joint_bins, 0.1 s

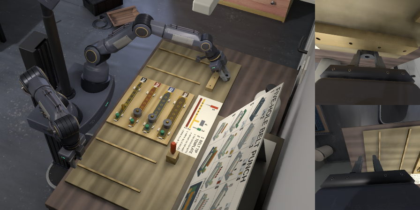R joints 4 10 -25 63 -14 98 -31, 385 -480 196, 0 0 -100, 0 100 0, 30. L joints -5 47 -30 53 11 46 -16, 728 355 43, 56 4 -83, -9 100 -1, 39. Torso joints 583. Base. Camera 1013 -1100 1524, -27 58 -77, 91 42 1

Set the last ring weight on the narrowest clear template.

128 128 128 128 128 128 128 69 125 121 129 131 126 133 124 78 128 128 128 128
